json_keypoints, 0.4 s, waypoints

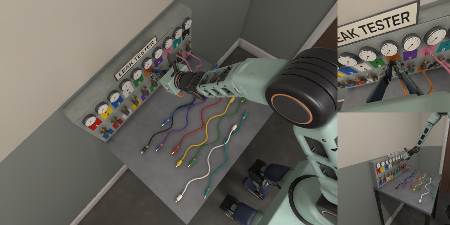R 722 -39 209, 84 0 -55, -1 -100 0, 13. Base. Camera 319 224 938, 30 -21 -93, -75 -65 -10
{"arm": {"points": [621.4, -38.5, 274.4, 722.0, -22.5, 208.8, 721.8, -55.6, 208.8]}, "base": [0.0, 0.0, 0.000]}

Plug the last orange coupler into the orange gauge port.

{"arm": {"points": [633.4, -38.2, 274.8, 735.5, -28.3, 211.8, 735.4, -48.5, 211.8]}, "base": [0.2, 0.0, 0.000]}
